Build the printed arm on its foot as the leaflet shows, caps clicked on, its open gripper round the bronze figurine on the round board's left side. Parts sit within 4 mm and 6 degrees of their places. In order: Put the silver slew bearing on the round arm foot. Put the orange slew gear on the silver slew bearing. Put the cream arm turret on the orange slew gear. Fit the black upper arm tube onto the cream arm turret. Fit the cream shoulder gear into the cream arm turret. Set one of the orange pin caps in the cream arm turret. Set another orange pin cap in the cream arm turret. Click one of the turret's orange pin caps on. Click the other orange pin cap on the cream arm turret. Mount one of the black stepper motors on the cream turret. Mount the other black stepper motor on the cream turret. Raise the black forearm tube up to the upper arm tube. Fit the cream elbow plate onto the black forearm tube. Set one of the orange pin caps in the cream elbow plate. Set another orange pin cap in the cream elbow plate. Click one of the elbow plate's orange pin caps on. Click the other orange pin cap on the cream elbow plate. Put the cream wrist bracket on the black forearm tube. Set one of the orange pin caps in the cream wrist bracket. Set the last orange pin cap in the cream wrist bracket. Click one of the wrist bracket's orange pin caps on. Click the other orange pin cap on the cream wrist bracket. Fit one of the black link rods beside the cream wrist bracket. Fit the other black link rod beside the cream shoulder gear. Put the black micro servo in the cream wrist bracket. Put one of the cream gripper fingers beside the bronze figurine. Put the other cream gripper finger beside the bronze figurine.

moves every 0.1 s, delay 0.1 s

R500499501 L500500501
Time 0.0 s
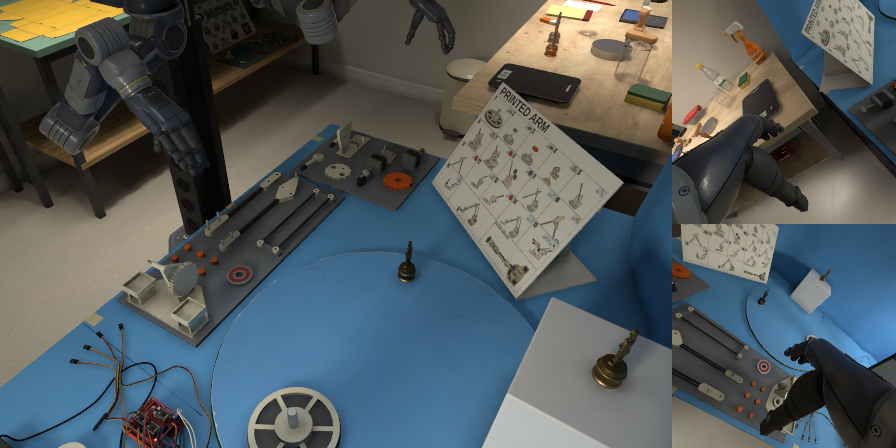C540 R424639467500600500585500448096t515488623i521606624m504606625r487607622l472604602e355644504 L565644613500600500415500552096t515512623i521394624m504394625r487393622l472396602e489615584

R500497501 L500498501
R499492502e500493500 L499492502e500493500
R499485502e500486501 L499485502e500485500
R499479502e501480500 L499480502e500480500
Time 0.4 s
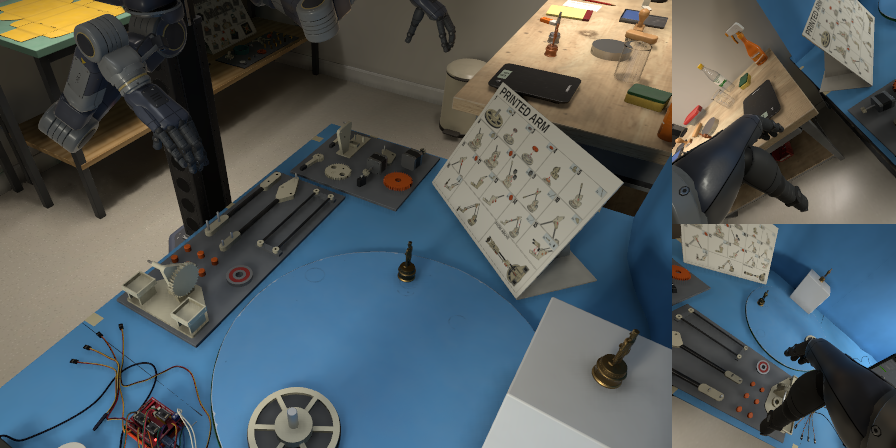C540 R424635467500600500585500448096t515488623i521606624m504606625r487607622l472604602e355640504 L565640613500600500415499552096t515512623i521394624m504394625r487393622l472396602e489611584

R500475502e501477498 L499476501e501478500
R500474501e501475497 L500474501e501477501
R500475501e501477498 L500476501e501478501
R500478501e501479499 L500479501e500479500
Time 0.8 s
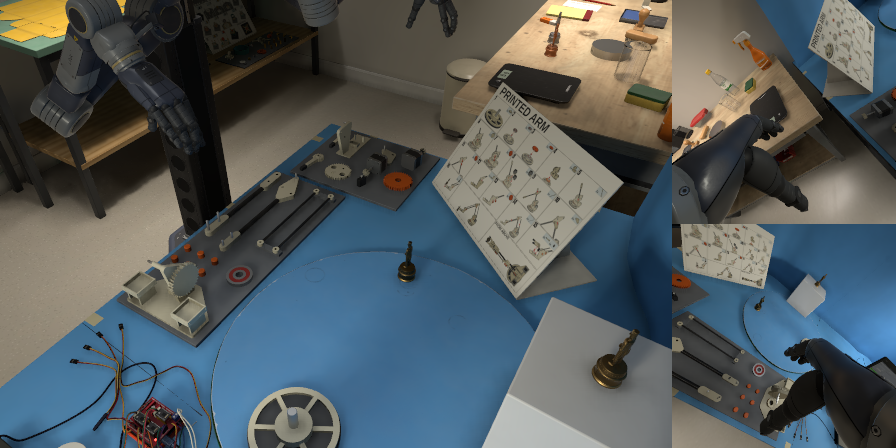C540 R424625467500600500585500448096t515488623i521606624m504606625r487607622l472604602e355630503 L565629613499600500415499552096t515512623i521394624m504394625r487393622l472396602e489601584

R500480502e500480500 L500480502e500480500
R499479502e500480500 L500479502e501480500
R499479502e501480500 L499480502e500480500
R500478501e501479499 L499479501e500480500
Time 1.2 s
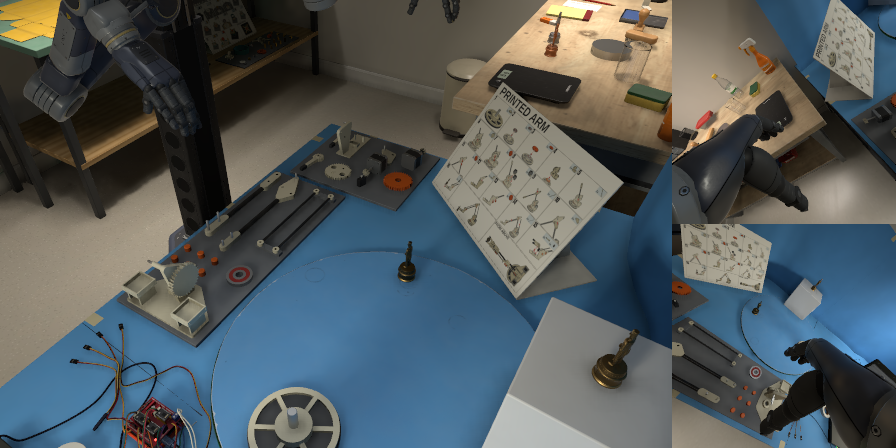C540 R424615467500600500585500448096t515488623i521606624m504606625r487607622l472604602e355621503 L565620613500600500415499552096t515512623i521394624m504394625r487393622l472396602e489592584

R500479501e501479499 L500479501e500480500
R500479502e500480500 L500480501e500480500
R499482502e500482502 L500483502e500482500
R499488502e500488503 L499489502e499486500
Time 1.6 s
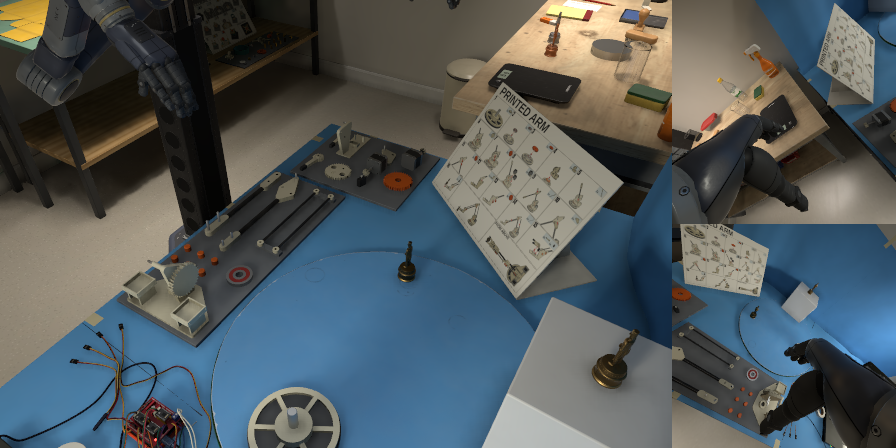C540 R424606467500600500585500448096t515488623i521606624m504606625r487607622l472604602e355612504 L565611613500600500415499552096t515512623i521394624m504394625r487393622l472396602e489583584

L499496502
R500499501
hold
hold
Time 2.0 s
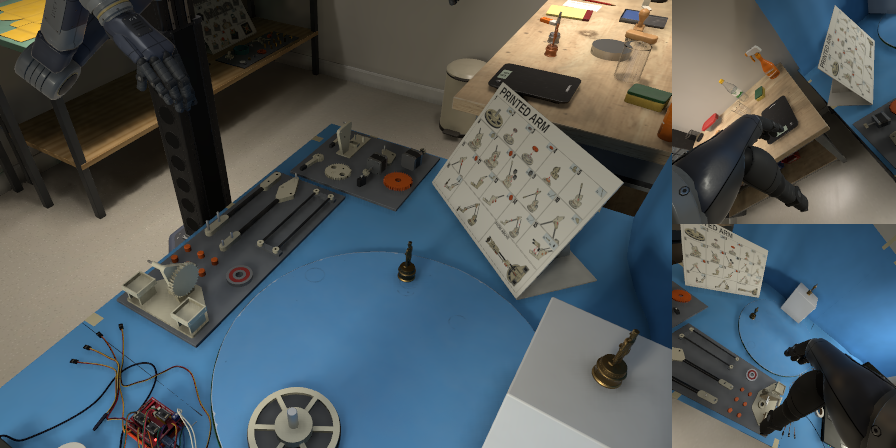C540 R424606467500600500585500448096t515488623i521606624m504606625r487607622l472604602e355611504 L565611613500600500415499552096t515512623i521394624m504394625r487393622l472396602e489582584

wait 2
Rr500498500
Ri501500500m501500500r500475500l501490505
Ri502500500m502500500r501445484l504460505
Rr502440459l507438484
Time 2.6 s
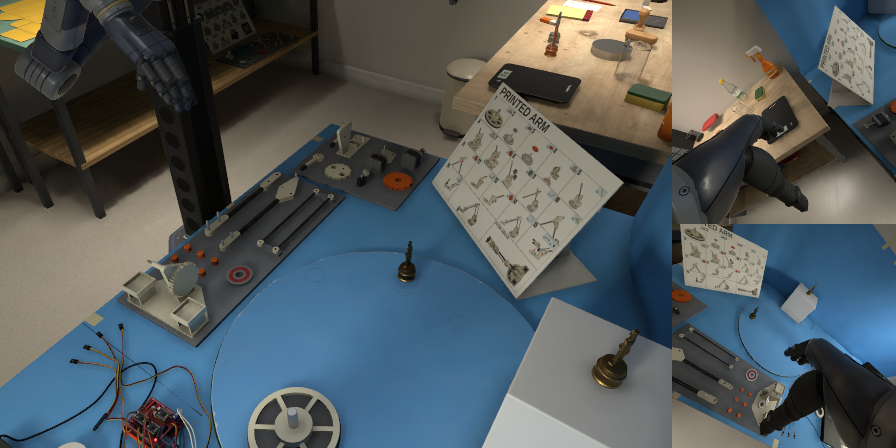C540 R424606467500600500585500448096t515488623i522605624m504606625r487592622l472599605e355611504 L565611613500600500415499552096t515512623i521394624m504394625r487393622l472396602e489582584

Ri502500500r503460446l506447457
Rr502486464l503474455
Rl500497472
Rr500500498l500500493
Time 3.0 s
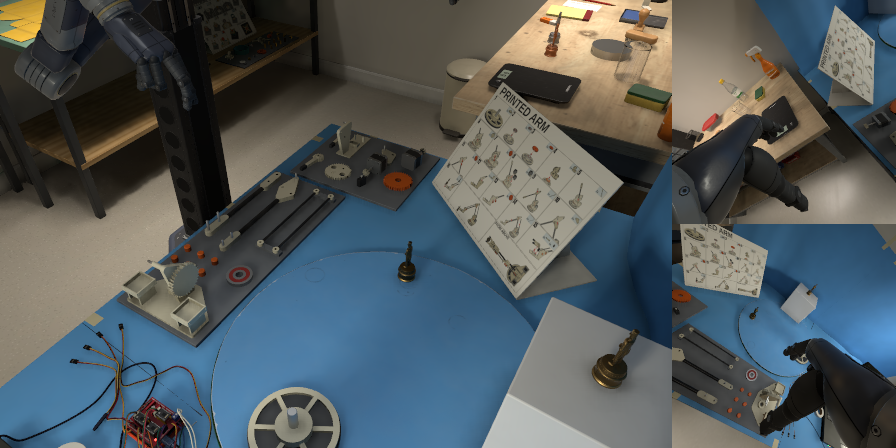C540 R424606467500600500585500448096t515488623i524605624m506606625r490540570l479538566e355611504 L565611613500600500415499552096t515512623i521394624m504394625r487393622l472396602e489582584

R500500501t500505501i500492501m500495500r500501496l500501496 L499500502
R501505500t500512501i500485501m500488500 L496502506
R504512498i500486501m500488500 L491506510
R507522495t500513500i500490500m500488500r500500499 L485511516
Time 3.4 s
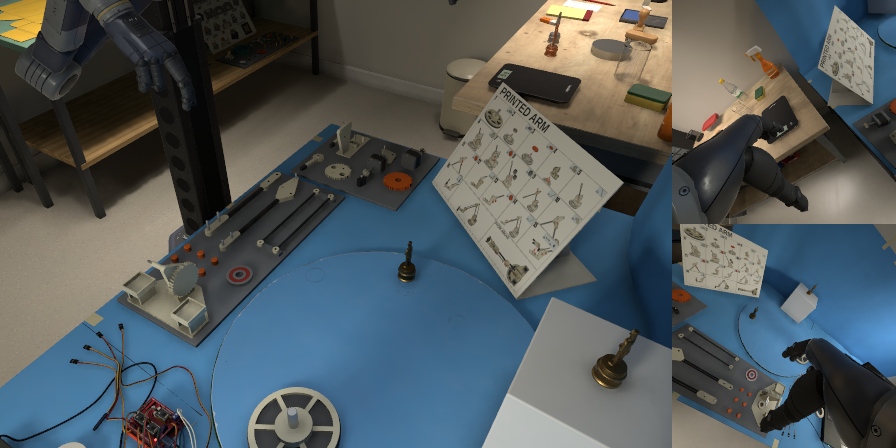C540 R425609466500600500585500448081t515498624i524592626m506596625r490541567l478539560e356613505 L563612615500600500415499552096t515512623i521394624m504394625r487393622l472396602e489583584

R509531493t500506500i500496500m500495500 L480514522
R512540490t500506500i500497500m500495500e507522511 L475518528e502508502
R514545489i500500499m500499500e508523512 L472521533e504508503
R515547488499501500500t500512500i500496500m500495500r500500498l501500499e510524513 L470523534e507511505
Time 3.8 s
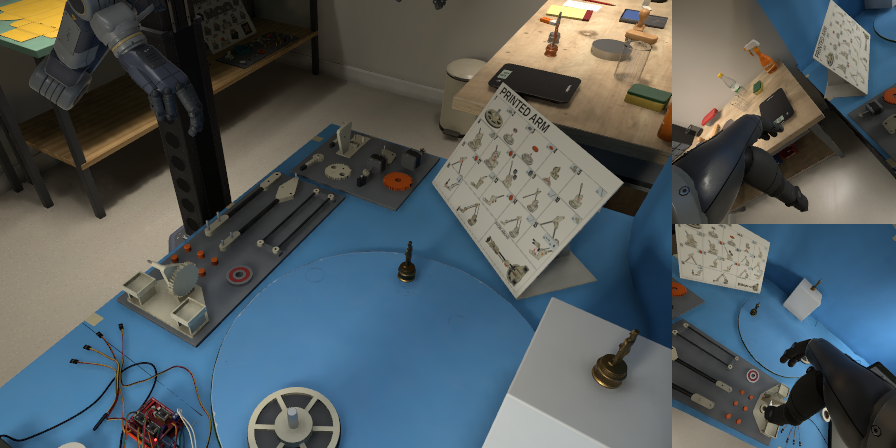C540 R429623462500600501585501448069t515505624i524587626m506590625r490540566l478539559e359622509 L554619624500600500415500552096t515512623i521394624m504394625r487393622l472396602e490587584

R515547488t500501500i500499500m501497500r499500500l501500500e511522512 L469523535e510512508
R515547488e511520512 L469523535e513501509
R515548488i500501500r500500501e512518511 L469523535e517491510
R514548487i500501500e513516509 L470522534e521483514
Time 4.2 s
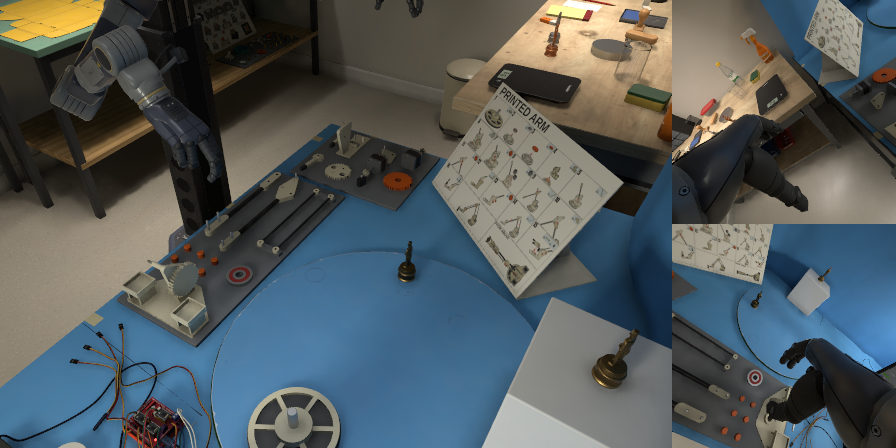C540 R437648455500600500585501447064t515507624i524586625m507587625r490540566l479539559e364631514 L539630641500600500415500552096t515512623i521394624m504394625r487393622l472396602e495587588

R514547487499501499500e513514507 L471521532500500500500e525477519
R514547487e513512505 L474519528e525477521
R515547488e514509503 L478515524e521488521
R514546489499501500500 L485510517e515496517
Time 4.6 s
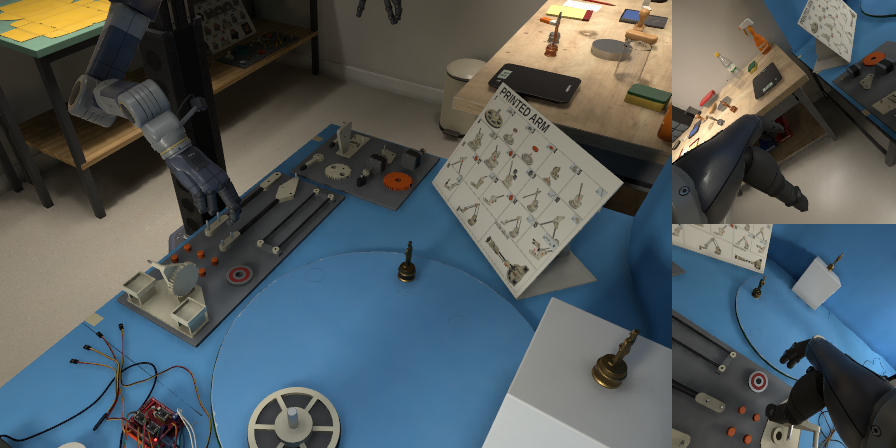C540 R442667450500600500585500447065t515507624i524587625m507587625r490540566l479539559e370636517 L529638652500600499415501552096t515512623i521394624m504394625r487393622l472396602e506579597

R512543490 L491507511e509497510
R508537491 L495503506
R505528494 L498500502
R503518497
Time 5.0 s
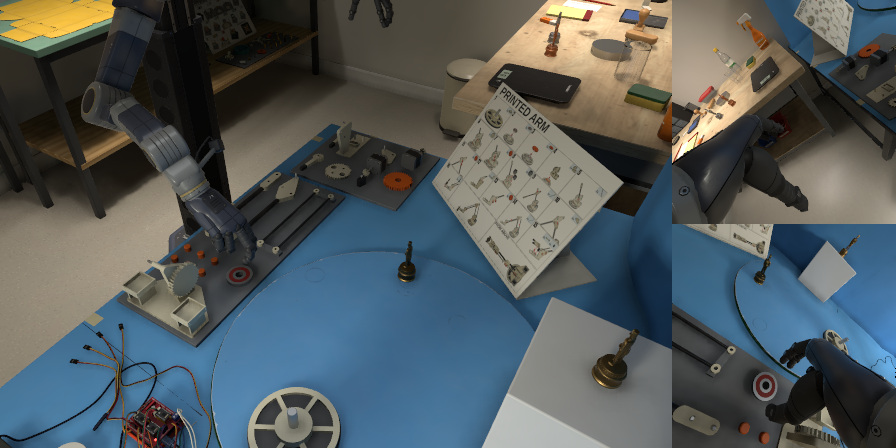C540 R447685445500600500584500446065t515507624i524587625m507587625r490540566l479539559e375639516 L525641656500600500415500552096t515512623i521394624m504394625r487393622l472396602e509579600

R501510500e504498501
R500504501
R499500501500500500500
hold
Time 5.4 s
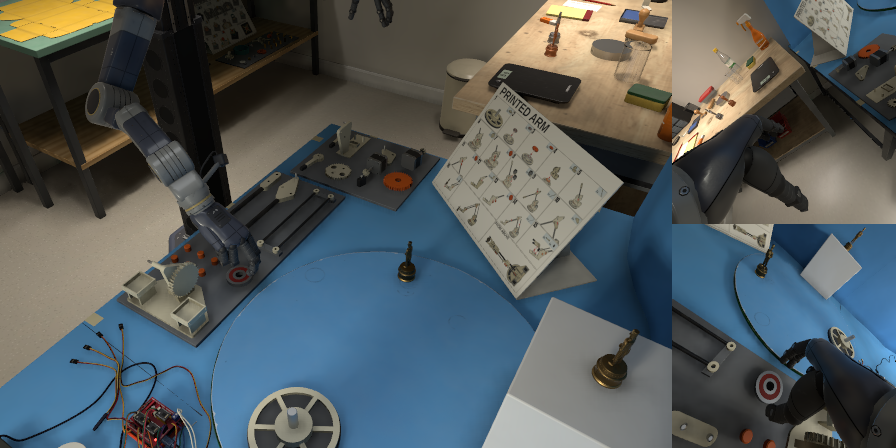C540 R448689445500600500584500446065t515507624i524587625m507587625r490540566l479539559e376639517 L526641656500600500415500552096t515512623i521394624m504394625r487393622l472396602e509578600

hold
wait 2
L499500502
R499498501 L499500503
hold
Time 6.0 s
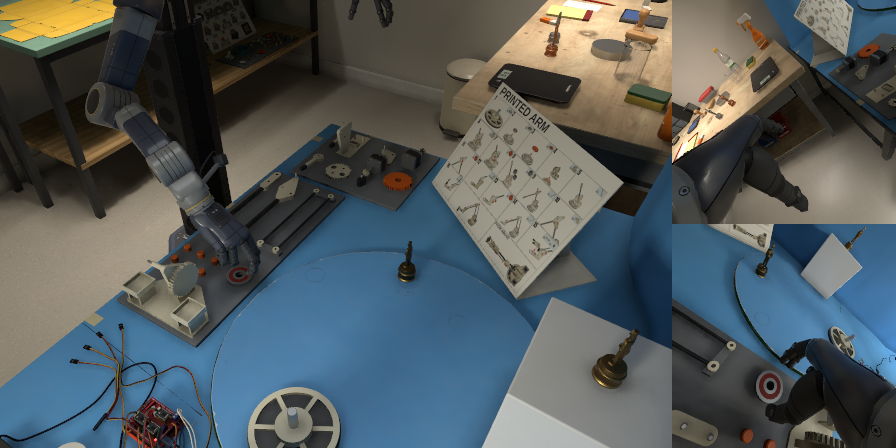C540 R448689445500600500584500446065t515507624i524587625m507587625r490540566l479539559e375639517 L525641656500600500415500552096t515512623i521394624m504394625r487393622l472396602e509578601

hold
hold
R500503501
R500507501
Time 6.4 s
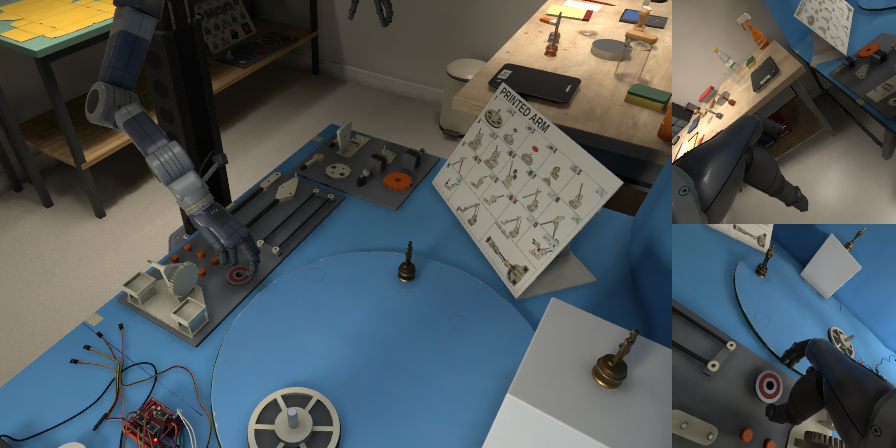C540 R448690445500600500584500446065t515507624i524587625m507587625r490540566l479539559e376639517 L525641656500600500415500552096t515512623i521394624m504394625r487393622l472396602e509578601

R500512502
R500515502
R499515501
R499511501
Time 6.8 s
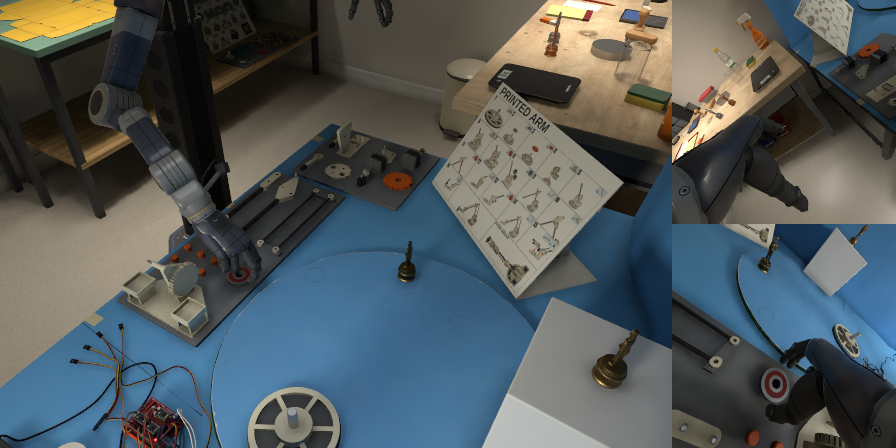C540 R448696445500600500584500446065t515507624i524587625m507587625r490540566l479539559e377640518 L525641656500600500415500552096t515512623i521394624m504394625r487393622l472396602e509578601

R500507501
R500504501
R500502501
hold
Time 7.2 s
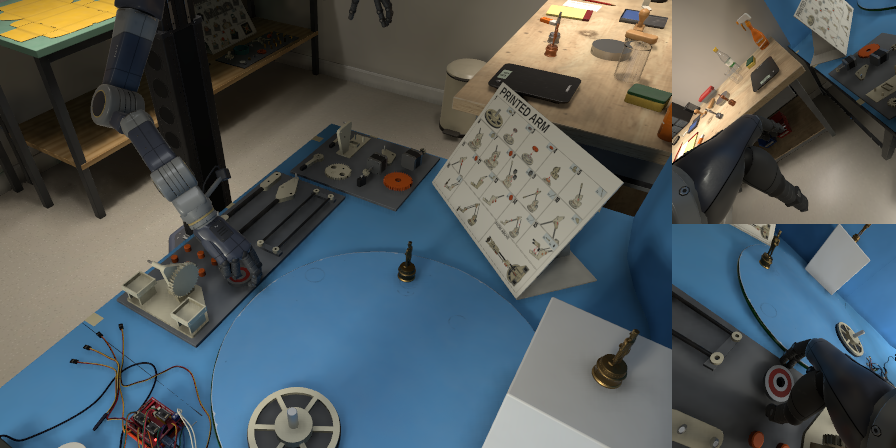C540 R448698445500600500584500446065t515507624i524587625m507586625r490540566l479539559e378640518 L525641656500600500415500552096t515512623i521394624m504394625r487393622l472396602e509578601

Rm499501500
hold
Rt500505500i500496500m500496500
Rt500506500i500495500m500495500
hold
Rt500505500i500495500m500495500
Rt500505500i500495500m500495500
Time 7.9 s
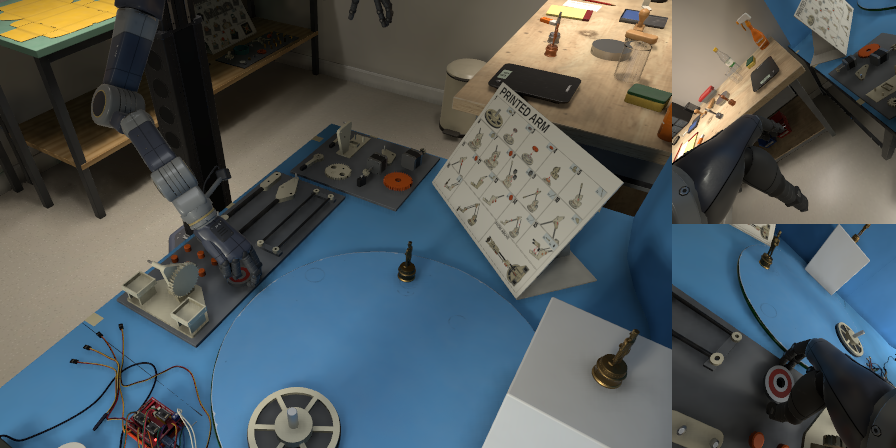C540 R448698445500600500584500446058t515510624i524584625m506582625r490540566l479539559e378640518 L525641656500600500415500552096t515512623i521394624m504394625r487393622l472396602e509578601

Rt500505500
Rt500505500i500495500m500495500
Ri500495500m500501500
Rt500500501i500495500
Ri500495500
Ri500498500
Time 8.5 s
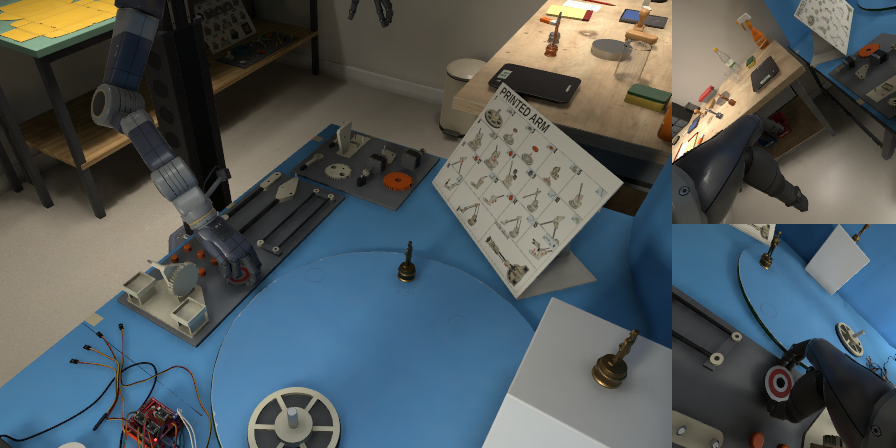C540 R448698445500600500584500446052t515512625i524579626m506581625r490540566l479539559e378640518 L525641656500600500415500552096t515512623i521394624m504394625r487393622l472396602e509578601

Rt500507499i499498500m500497500r500500499
Rt501514498i499495499m500493499r500500497l500500497
Rt501519497i499492499m500491499
Ri499491498r500500497
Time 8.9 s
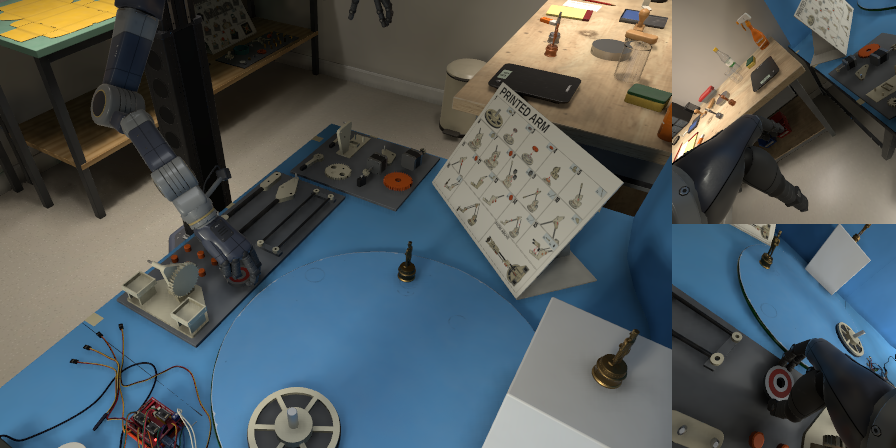C540 R448698445500600500584500446050t515514625i524579625m506579625r490540564l479539557e378640518 L525641656500600500415500552096t515512623i521394624m504394625r487393622l472396602e509578601

R499499501t501518497i499489498m500491498r500500497l501501498
R499496501r500500497l501501498
R499490501i499490499r500500497l501501498
R498482501r500500497l500500498
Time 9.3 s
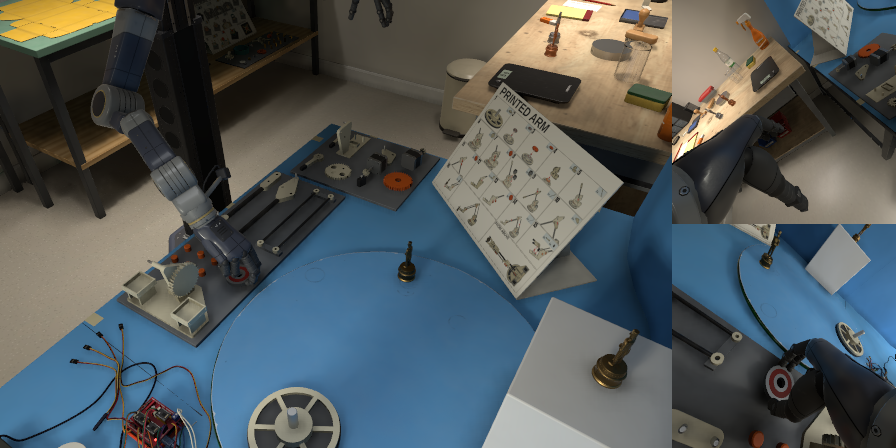C540 R448696445500600500584500446049t515514624i524578625m507579625r490540561l479540555e377640518 L526641656500600500415500552096t515512623i521394624m504394625r487393622l472396602e509578601

R494473500500501500500
R489466499500503500500r500501497l500500498e489494496
R483460497500504500500e486492497
R478458497500505500500e486492498
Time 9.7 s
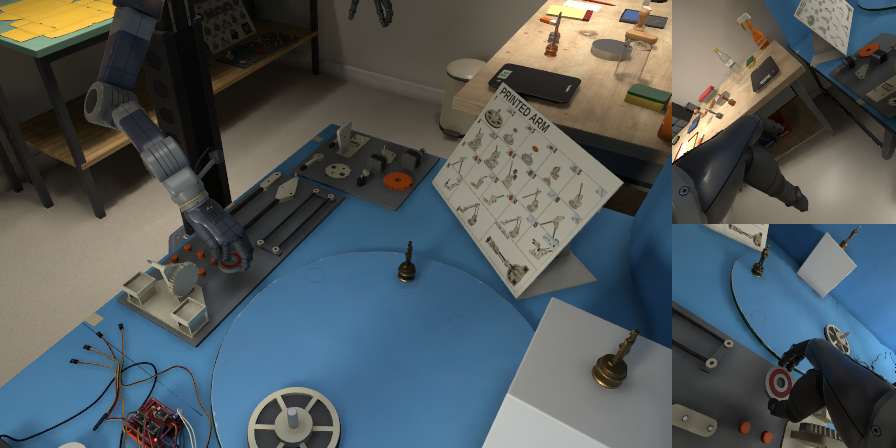C540 R443682444500600500582500443049t515514624i524578625m507579625r490541558l479540552e373638518 L525641656500600500415500552096t515512623i521394624m504394625r487393622l472396602e509578601

R472458495500507500500m499491498r499501499l500501499e485493499 L499500501
R469460495500508500500e485493499
R469465494500508500500e486492499
R472472495500507500500t502518497r500501499l500501499
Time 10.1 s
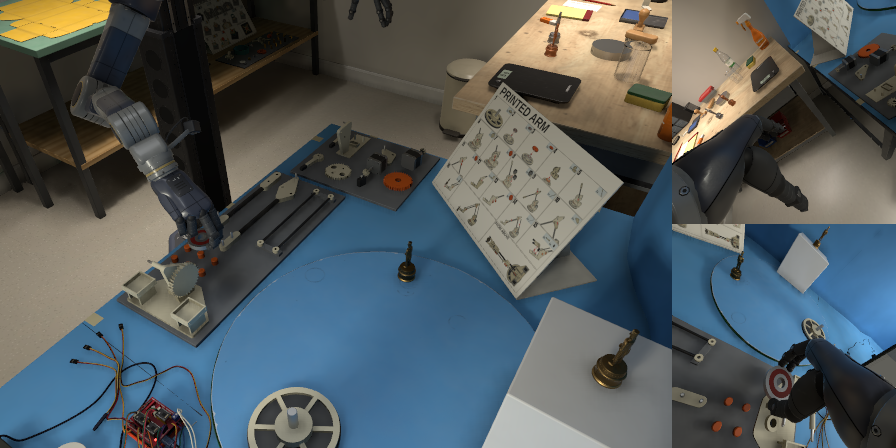C540 R429664441500600499574499433049t515514624i524578625m506579625r490542557l478541552e366635518 L525641656500600500415500552096t515512623i521394624m504394625r487393622l472396602e509578601

R479481497500505500500
R487488498500504500500
R493494499
hold
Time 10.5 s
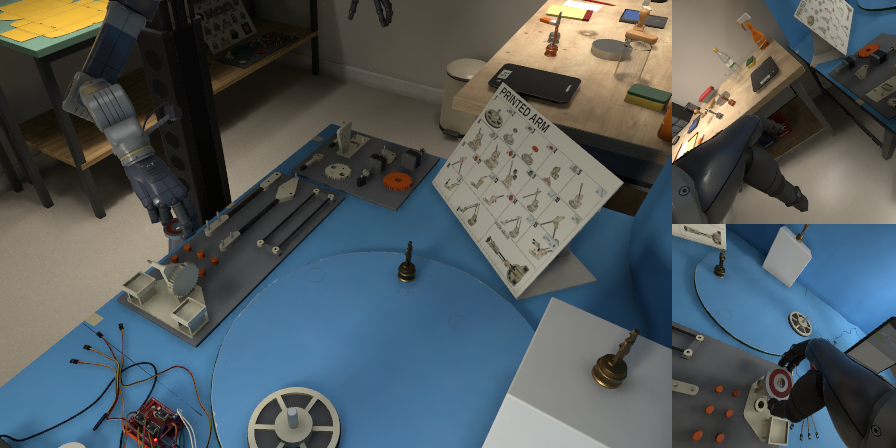C540 R424660440500600499571499429049t515515624i524578625m506579625r490542556l478542551e363634518 L525641656500600500415500552096t515512623i521394624m504394625r487393622l472396602e509578601

hold
R500499502
hold
B502495503
B506487509
B510477515
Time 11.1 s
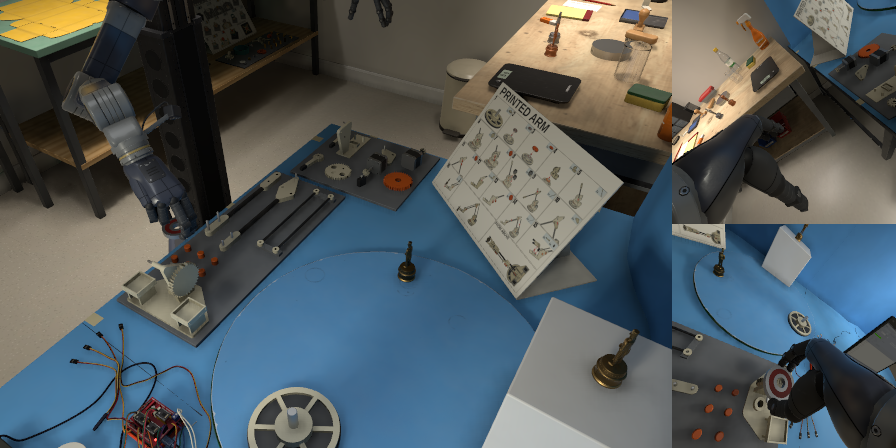C540 R425659440500600499571499430049t515515624i524578625m506579625r490542556l478542551e364634515 L525641656500600500414500552096t515512623i521394624m504394625r487393622l472396602e509578599

B514469521
R499502496501500500500 B518461526
B521454530
Rt500518497r500501500 B524449534
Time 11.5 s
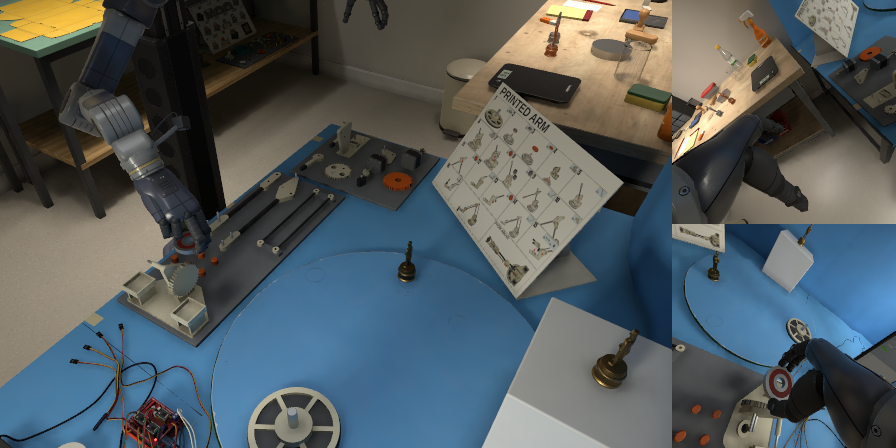C540 R436660424500600500576500435049t515515624i524578625m506579625r490542556l478542551e370634493 L520641648500600500411500546096t515512623i521394624m504394625r487393622l472396602e508578589

B526445538
R499499501 B528442540
B528441540
B528441540
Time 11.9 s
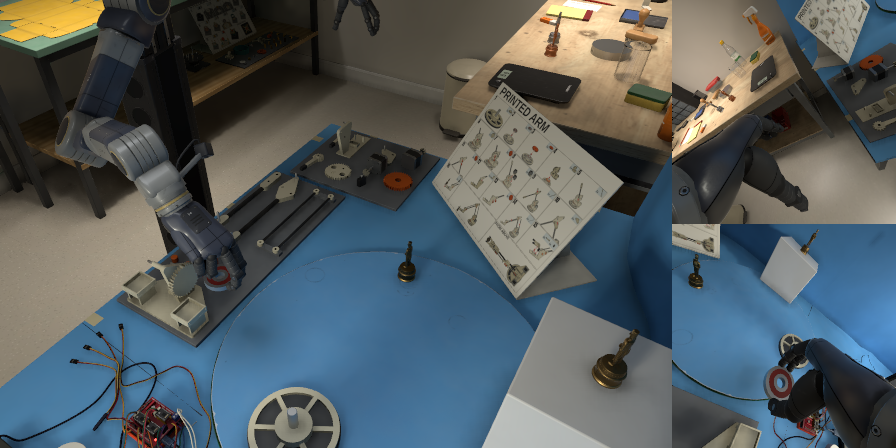C540 R458660398500600500584500446049t514515624i524578625m506579625r490543556l478542551e383634462 L512641631500600500406500533096t515512623i521394624m504394625r487393622l472396602e508578573

B528442540
B527444538
B524448535
B521454531
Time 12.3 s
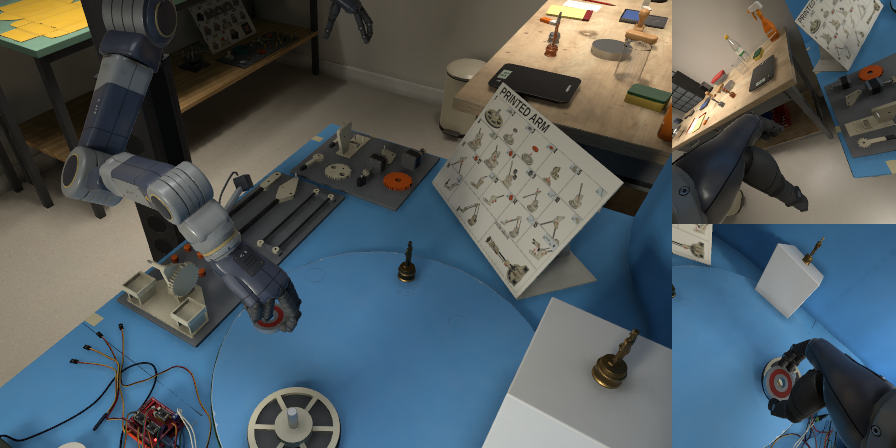C540 R481660378500600500590500456049t514515624i524578625m506579625r490543556l478542551e398634433 L507641615500600500402500522096t515512623i521394624m504394625r487393622l472396602e510578558

B518461527
B514468521
B511476516
B507485510
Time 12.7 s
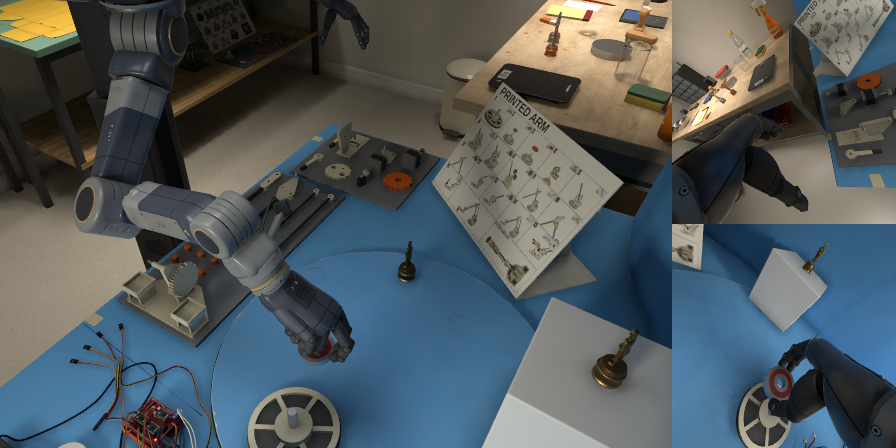C540 R495660368500600500593500462049t514515624i524578625m506579625r490543556l478542551e409634417 L505641606500600500401500515096t515512623i521394624m504394625r487393622l472396602e512578550

hold
hold
hold
hold
